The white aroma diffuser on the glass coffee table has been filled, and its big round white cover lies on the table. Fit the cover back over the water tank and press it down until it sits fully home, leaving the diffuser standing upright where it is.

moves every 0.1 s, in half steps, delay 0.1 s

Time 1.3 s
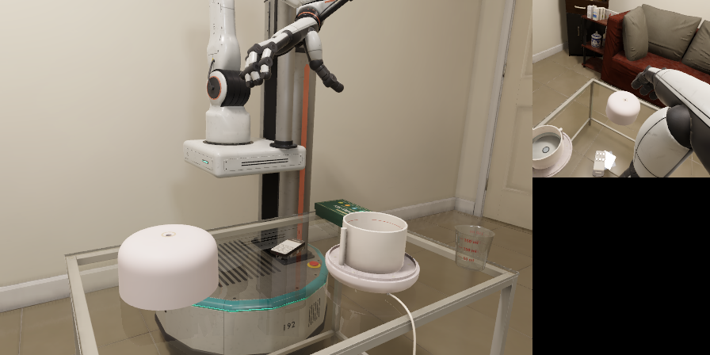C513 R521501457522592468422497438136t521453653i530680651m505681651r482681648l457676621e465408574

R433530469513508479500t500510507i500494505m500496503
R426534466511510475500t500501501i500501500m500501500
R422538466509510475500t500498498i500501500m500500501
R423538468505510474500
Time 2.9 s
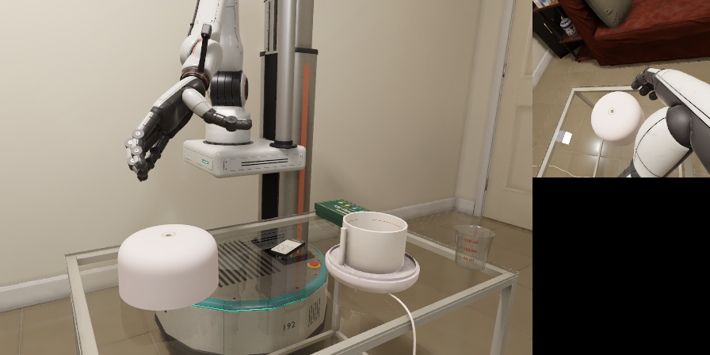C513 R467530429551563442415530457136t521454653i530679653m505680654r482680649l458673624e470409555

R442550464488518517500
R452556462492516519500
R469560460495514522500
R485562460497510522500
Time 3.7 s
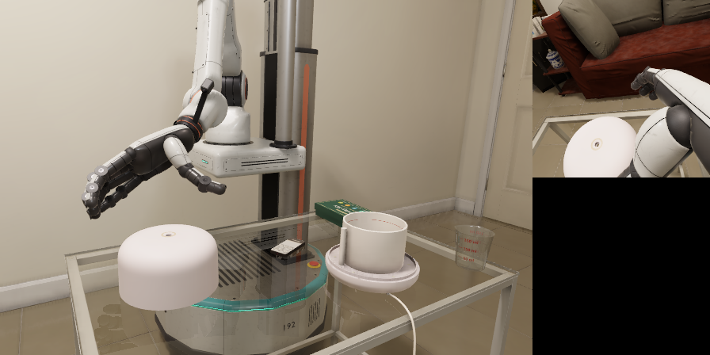C513 R455552414527569433406505467136t521454653i530679653m505680654r482680649l458673624e470420522

hold
hold
hold
hold
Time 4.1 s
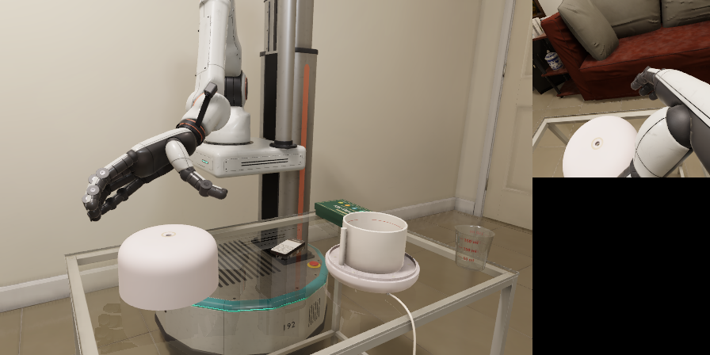C513 R455552413526569432406504467136t521454653i530679653m505680654r482680649l458673624e470420521

hold
R502498502
hold
hold
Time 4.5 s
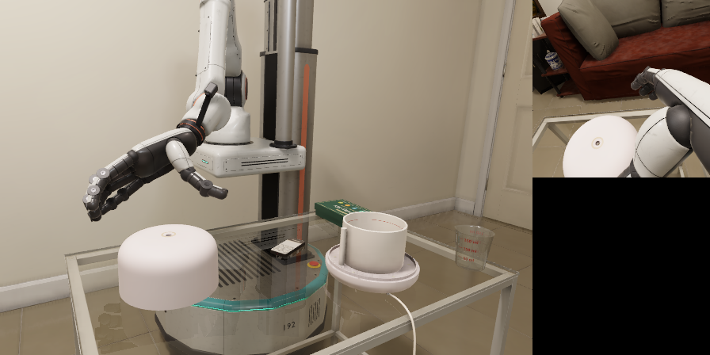C513 R456552413526569432406504467136t521454653i530679653m505680654r482680649l458673624e470420521

R500500500
R503514492
R508530485
R515548480
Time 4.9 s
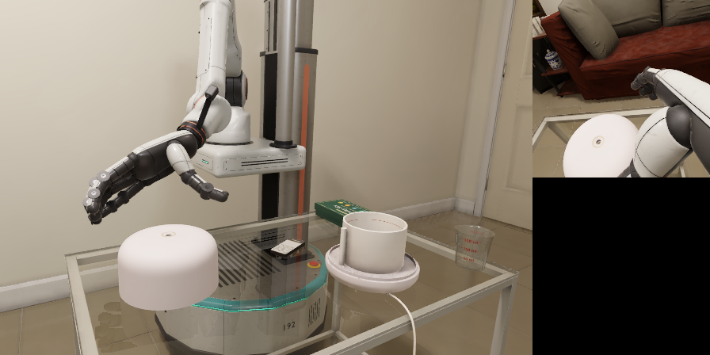C513 R457556412526569432406504467136t521454653i530679653m505680654r482680649l458673624e471422517

R517554476t500503502i500497503m500497503r500498503l502496505
R517556476500500500500t500504506i500495505m500495505r500495505l502495505
R515550478t500504507i500495505m500495505r500495505
R512538483t500503505i500495505m500495505r500494505
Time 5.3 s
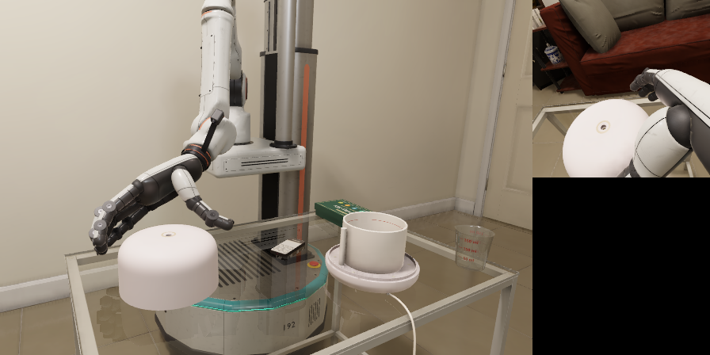C513 R460568406527569433406504467136t521458659i530675658m505676659r482676653l459668629e473432506

R507524489t501504503i500499501m500499500r500496504
R505510495t501510505i500494503m500497501
Rt500502501i500498502m500498502
R500498502t500501500i500496502m500498502r500495504l501496504
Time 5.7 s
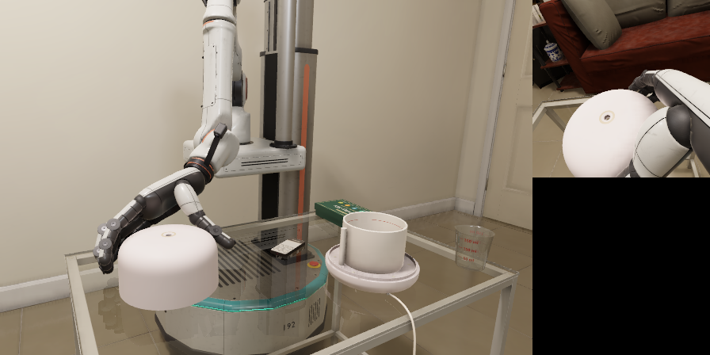C513 R461571404526569432406504467136t522465664i530670661m506672661r482672657l459668629e473435503

Rt500497497i500499500
Rt500501500i500497501m500498500r500495504l500495505
Rt500498500i500501501m500498502l499500500
Rt500496498i500499502m500496504r500495504l500496503
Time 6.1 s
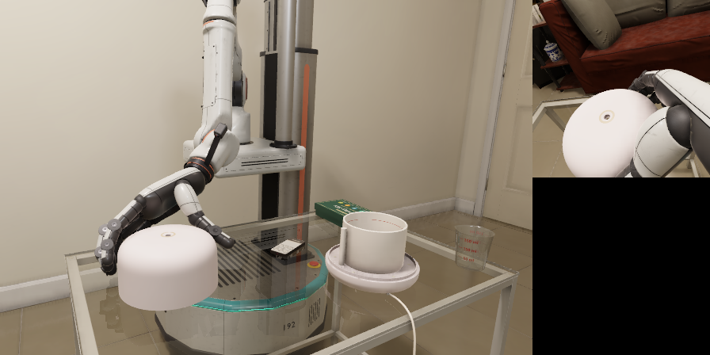C513 R461571404526569432406504467136t522463662i530668662m506670662r482667662l460663634e473435503

Ri500498503r500495504l500496504
Rt500496497i500495504m500496504r500495504l500497502
Ri500496504m500495504r500495504l500497502
Ri500495504m500495504r500494504l500496503
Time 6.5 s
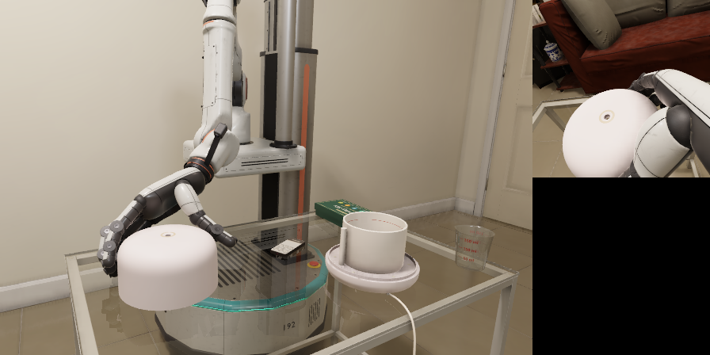C513 R461571404526569433406504467136t522458659i530665666m506666668r483661666l460659637e473435503

Ri500495504m500495504r500494504l500499502
Ri500494504m500495504r500493503l500498502
Ri500499501m500495504r500494503l500496503
Rm500494503r500494503
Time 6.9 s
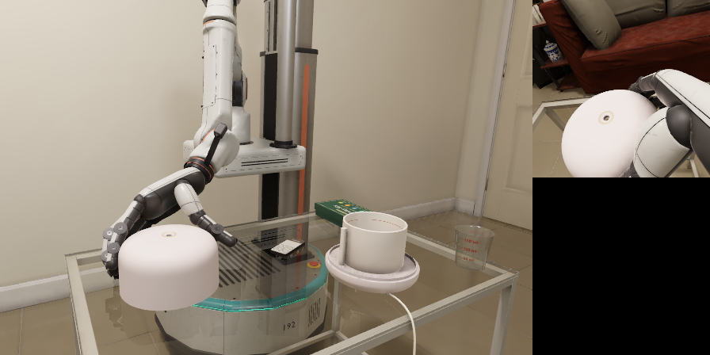C513 R461571404526569432406504467136t522457659i530660671m506659673r483653671l460656640e473435503

Rm500494503l500495503
Rm500494503r500501499l500495504
Rm500495503l500495504
Rt500501501i500497501m500499500r500501499
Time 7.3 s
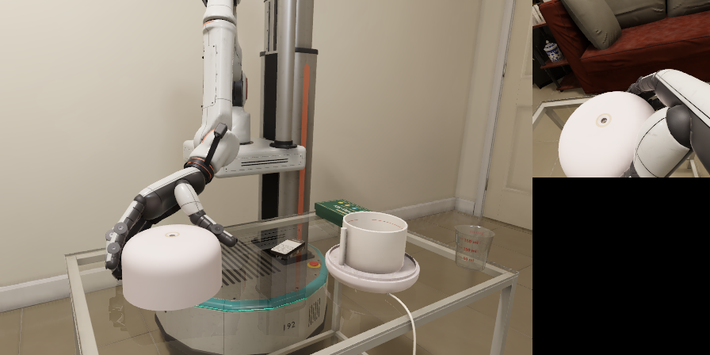C513 R461571404526569432406504467136t522457659i530661670m506653676r483652671l460650644e473435503

Rt500513508i500490504m500496500l501499501
Rt501525513i500483506m500492500r500497501
Rt501533513i500480506m500489501r500496501
Rt501526508r500496501
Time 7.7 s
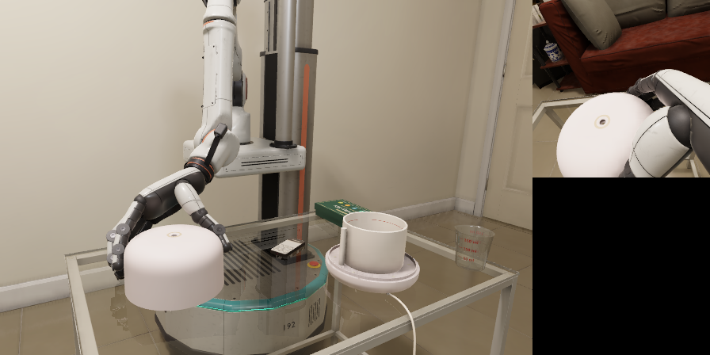C513 R461571404526569432406504467136t522472669i530651674m506650676r483650672l461649645e473435503

Rt500530507i499477507m500482503r500492502l500497502
Rt498531505i499474508m500479503l500493504
Ri499472509m500477503r500493502
R500498502t495529504i500470508
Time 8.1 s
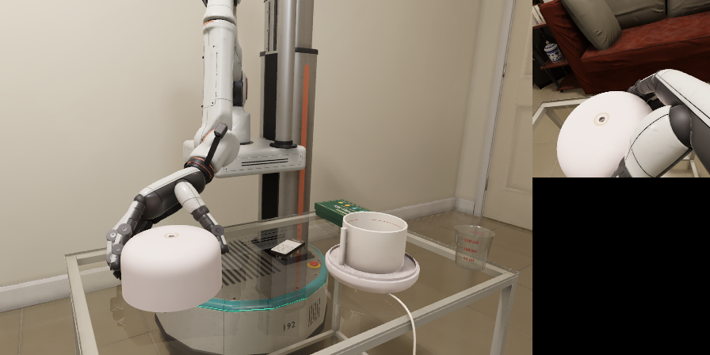C513 R461571404526569432406504467136t525476671i530655674m505652677r482647673l460643648e474435503

R500484502
R502468500
R502448500500498500500t494529504m501478502r501495501
R508432501
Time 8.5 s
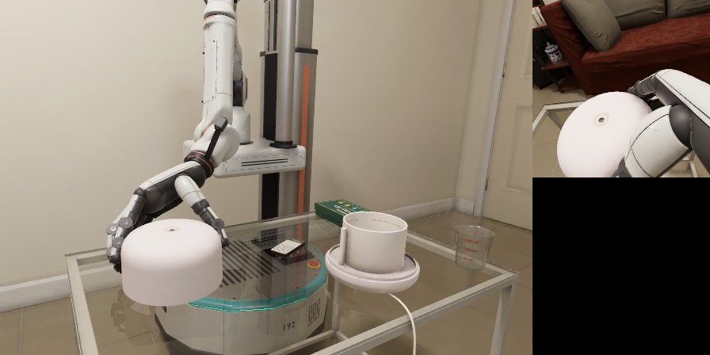C513 R462565404526569432406504467136t524476671i530655674m505651677r482647673l460642649e473430507

R522420503500496500500
R538418505500492500500t494529504
R550430506500492500500
R558444507500492500500
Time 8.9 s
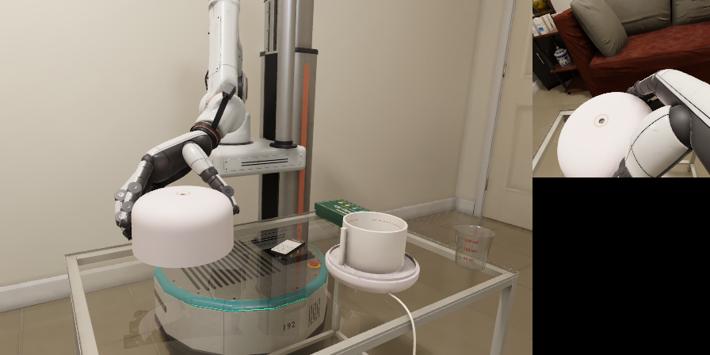C513 R469549405529569434407504463136t522475671i530654674m506651677r482647673l460642649e475421520

R552458507
R540468505
R524482503500496498500t497528504r501495501
hold
